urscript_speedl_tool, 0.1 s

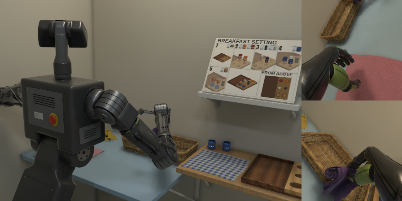R 58 514 1528, 3 94 33, 10 -33 94, 4, tips 12 35 124, 22 53 127, 5 56 126, -13 50 123, -27 49 109. L -380 616 1607, 1 100 0, -98 1 -22, 50, tips 15 -14 124, 21 -79 125, 4 -79 125, -13 -80 122, -27 -82 109. Base. Camera 707, 1 23 97, 100 -2 0

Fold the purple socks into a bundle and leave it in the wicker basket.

speedl(in_tool([-0.166, 0.136, 0.069, -0.11, -0.20, 0.48]), a=5) # right
rq_move(255) # right
set_thumb([0.000, 0.000, 0.000]) # right
set_index([0.000, 0.000, 0.000]) # right
set_middle([0.000, 0.000, 0.000]) # right
set_ring([0.000, 0.000, 0.000]) # right
set_little([0.000, 0.000, 0.000]) # right
speedl(in_tool([0.000, 0.000, 0.000, 0.00, 0.00, 0.00]), a=5) # left
rq_move(122) # left
set_thumb([0.000, 0.000, 0.000]) # left
set_index([0.000, 0.000, 0.000]) # left
set_middle([0.000, 0.000, 0.000]) # left
set_ring([0.000, 0.000, 0.000]) # left
set_little([0.000, 0.000, 0.000]) # left
set_base([0.000, 0.000, 0.00])
